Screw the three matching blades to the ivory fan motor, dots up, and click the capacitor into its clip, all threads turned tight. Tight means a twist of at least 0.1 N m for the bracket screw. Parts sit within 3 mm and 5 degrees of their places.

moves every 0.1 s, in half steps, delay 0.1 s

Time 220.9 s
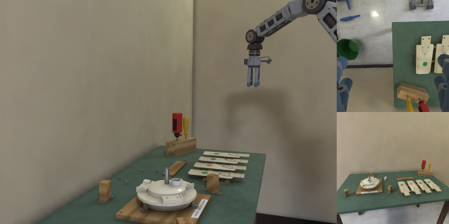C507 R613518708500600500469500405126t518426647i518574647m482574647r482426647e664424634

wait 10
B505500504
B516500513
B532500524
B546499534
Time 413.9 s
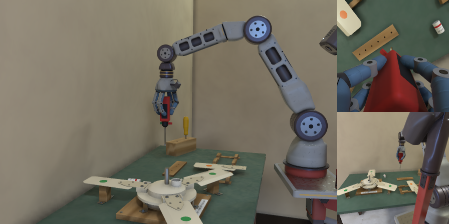C507 R496545616497600499422497437017t519485644i518518645m482518646r482483645e587459594

R519502609502520500500
R521502608502522500500
R519502609500522500500
R519502609500520500500
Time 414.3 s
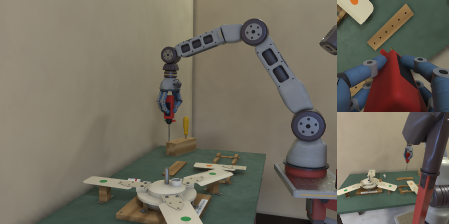C507 R500545640497600500413497450017t519485644i518518645m482518646r482483645e587461603

R519504609502520500500
R521504608502520500500
R519506609500520500500
R519508609500520500500
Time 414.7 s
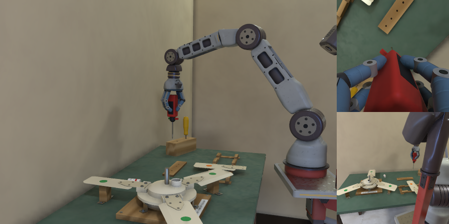C507 R504547663497600500407497464017t519485644i518518645m482518646r482483645e586464614

R519510609502520500500
R518510607502520500500
R518512605500520500500
R516518589500518500500
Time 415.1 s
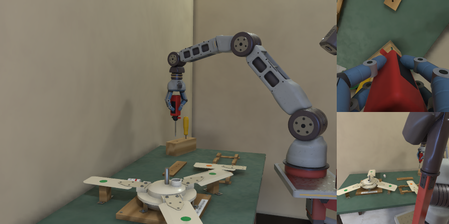C507 R508549687497600501402497478017t519485644i518518645m482518646r482483645e583471626

R512522569502514500500
R507518539502508500500
R502514518
R500506504
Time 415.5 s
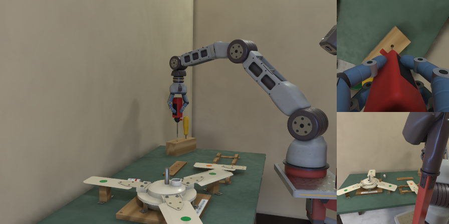C507 R510554699497600501401498487017t519485644i518518645m482518646r482483645e581478635

hold
hold
hold
R498504498
R498510498
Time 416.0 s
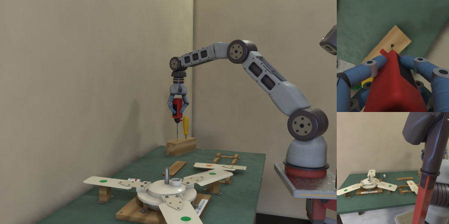C507 R510554700497600501401498487017t519485644i518518645m482518646r482483645e581478635

R498518498
R500520500
R500520500
R500514500
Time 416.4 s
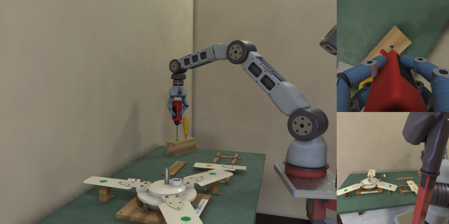C507 R510558699497600501401498487017t519485644i518518645m482518646r482483645e581479636

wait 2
R500498500
hold
R500500500
R500508500
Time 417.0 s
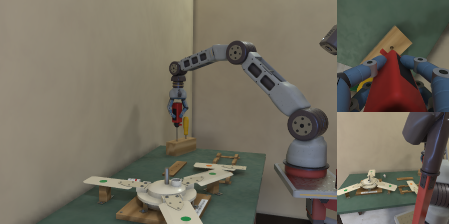C507 R510560700497600502401498487017t519485644i518518645m482518646r482483645e580479636

R500518500498500500500
R500534500
R500544500
R500546500
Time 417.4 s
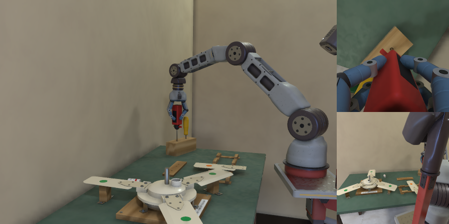C507 R510565700497600501401497487017t519485644i518518645m482518646r482483645e580480637

R500538500
R500524500
R500512498
hold
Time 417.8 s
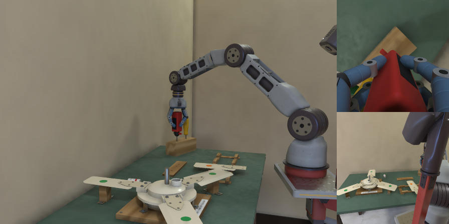C507 R510573700497600501401497487017t519485644i518518646m482518646r482483645e578482638

R500500500
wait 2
R500500500t499520490i500468483m500468483r500531484
R500502500t500499500i500499500m500499500r500501500
R500500500i500500501m500500501r500500501
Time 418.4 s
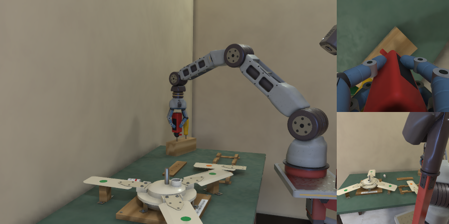C507 R510574699497600501401497487017t520484644i518518646m482518646r482483645e578483638

R500496500i500501500m500501500r500500499
Rt500501499r500501499
R500496500t500500499i500500499m500500499r500500499
R500490500t500496500i500504499m500504499r500496500
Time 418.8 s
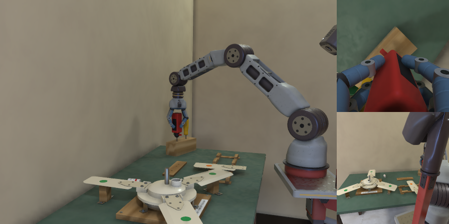C507 R510574699497600501401497487023t520482645i518521646m482521647r482480646e578483638

R500480500t499489501i500510499m500510499r500490500
R500464500t498483502i500515500m500515500r500485501
R502452500t499488502i500511501m500510501r500489501
R500436500t499495501i500505501r500494501
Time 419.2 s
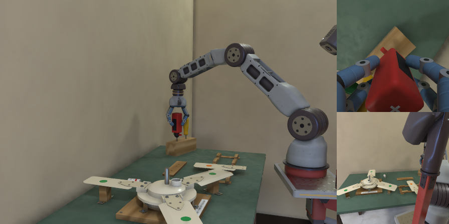C507 R510570699497600501401497487042t519471646i518529646m482529646r482471646e579482637

R500424500r500499500
R500418498
R500416498m500499500
R500412496500502500500
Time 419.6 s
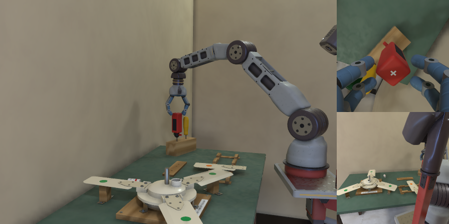C507 R510554699497600501401497487052t518466647i518534647m482535647r482466647e581479636

R497410488500506500500
R486416467500514500500
R477428442500524500500
R468444419500536500500
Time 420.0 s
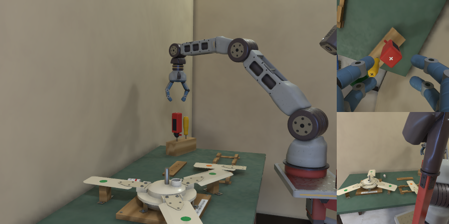C507 R509535696497600501400497492052t518466647i518534647m482534647r482466647e582476633

R463458404500544500500
R458474396500546498500
R457484392498546498500
R457498392498548500500
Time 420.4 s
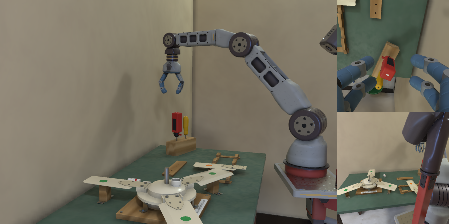C507 R501526677498600502402498521052t518466647i518534647m482534647r482466647e580472622

R457506392500548500500
R457516394500548500500
R457522394498546500500
R460526396498546502500
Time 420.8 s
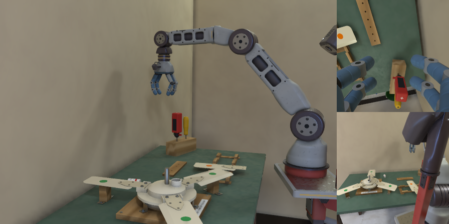C507 R491527653499600502416498554052t518466647i518534647m482534647r482466647e577469612

R458532396498546500500
R458536398498546500500
R458542398498546500500
R462544400500544502500
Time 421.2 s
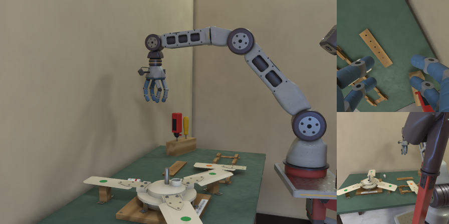C507 R482533631500600501439499579052t518466647i518534647m482534647r482466647e573470603

R460550402500544502500
R463554406498542502500
R463560408498542500500
R463564412498540500500
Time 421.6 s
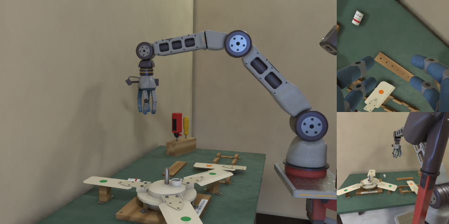C507 R474544610500600501467499595052t518466647i518534647m482534647r482466647e567473594

R464570414498538502500
R468572419498536502500
R469578421498536500500
R469582425500534500500
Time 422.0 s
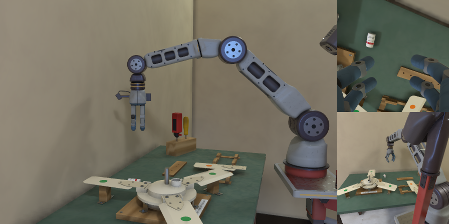C507 R467559591500600501496499600052t518466647i518534647m482534647r482466647e560480587

R472588431500530502500
R480594446498524502500
R486598463498516502500
R492594481500508500500
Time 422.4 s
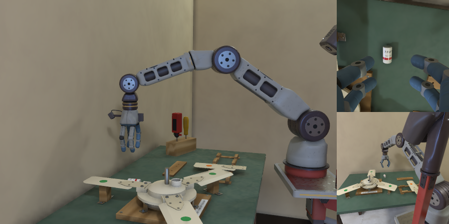C507 R461577577500600500518500598052t518466647i518534647m482534647r482466647e552490580

R497584492
R500560500
R500536500
R500516500
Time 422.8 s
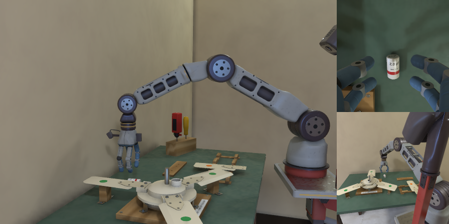C507 R460595574501600500522500598052t518466647i518534647m482534647r482466647e547497578

hold
hold
hold
R500508502t500502500i500498500m500498500r500502500
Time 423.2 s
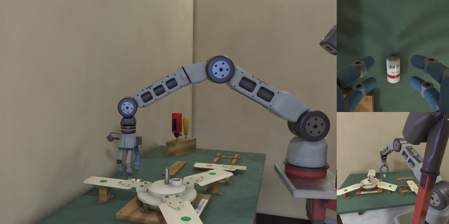C507 R460597574500600500522500598052t518466647i518534647m482534647r482466647e547498578

R500520502t500505500i500495500m500495500r500505500
R500532500500502500500t500507499i500490498m500490498r500510498
R500538500t500501500i500499500m500499500r500501500
R500538500t500502500i500498500m500497500r500502500
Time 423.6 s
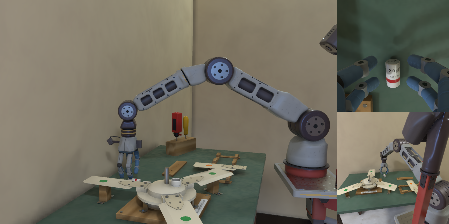C507 R460602574500600500523500597040t518471646i518528646m482528646r482472646e546499578

R500532500t500500501i500502501m500502501r500498501
R500524500
R500518500m500501500
hold
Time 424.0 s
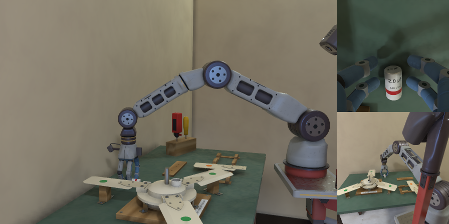C507 R460608574500600500523500597042t518471647i518529647m482529647r482471647e544503578

R500502500
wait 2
Rt500514501i500493502m500493502r500507502
Rt500515500
Rt500516499i500491501m500492501r500509501
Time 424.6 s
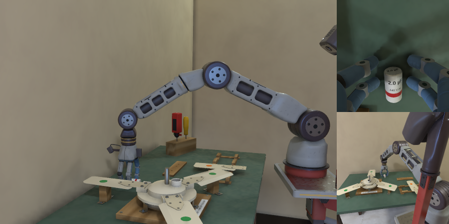C507 R460609574500600500523500597038t518474648i518528647m482528647r482472647e544503578

Rt500512498i500489499m500489499r500511499
Ri500488498m500489498r500512498
Ri500488498m500488498r500512498
Ri500490498m500488497r500513497
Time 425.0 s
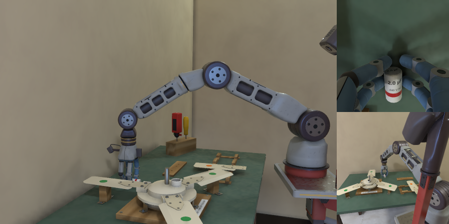C507 R460609574500600500523500597007t518493646i518516648m482520648r482481648e544503578

hold
hold
R500494500
R500484500
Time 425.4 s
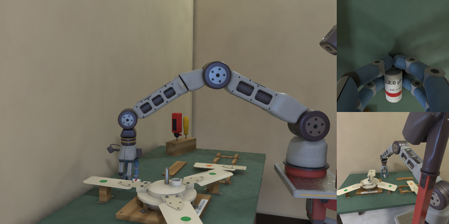C507 R460609574500600500523500597000t518493646i518508646m482519649r482482649e544503578

R500458500
R500434500
R500408500
R500396500500498500500
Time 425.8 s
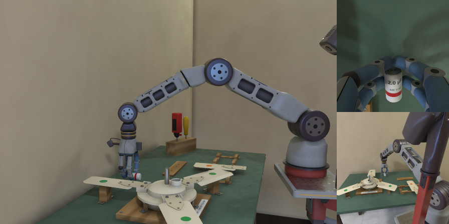C507 R460601574500600500523500597000t518493646i518508646m482519649r482482649e546499578

R504390496504488502500
R509396491510474501500
R516402480520454502500
R521412471528434501500
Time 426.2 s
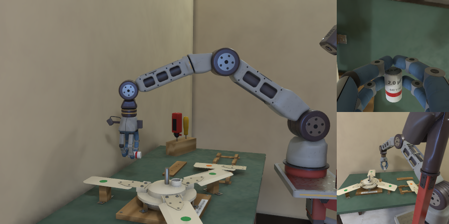C507 R461578573499600504513497599000t518493646i518508646m482519649r482482649e552490577

R524416465534422500500
R526424467538416496500
R528430465541414491500
R528436465543416489500
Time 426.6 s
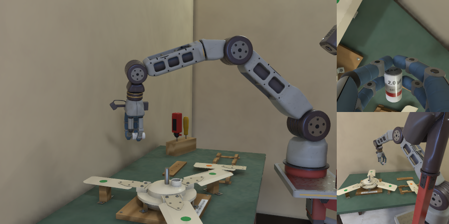C507 R465560567491597525460474588000t518493646i518508646m482519649r482482649e562479569

R528442463545418485500
R526448465546420481500
R526454465550422476500
R528458465552422476500
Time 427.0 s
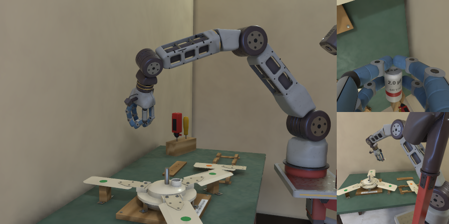C507 R471547560479586546416460536000t518493646i518508646m482519649r482482649e572472561

R528464465555424471500
R528468465557428469500
R528474465561430467500
R528474466563432467500
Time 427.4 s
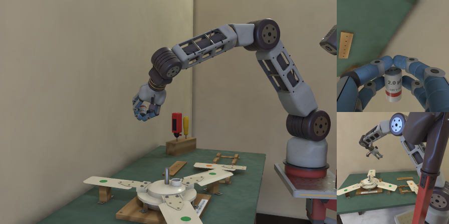C507 R476538553464570561407478470000t518493646i518508646m482519649r482482649e581467555

R528480466564436464500
R528482466566438464500
R528486466570440464500
R528486466572444463500
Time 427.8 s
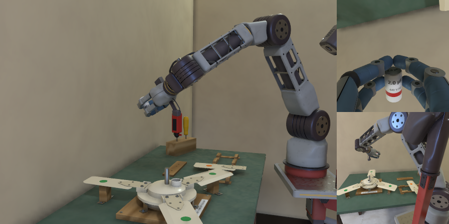C507 R482533546447551568434525430000t518493646i518508646m482519649r482482649e588464551

R528488466574448463500
R529492468576450465500
R529494468579452467500
R527496469579454467500
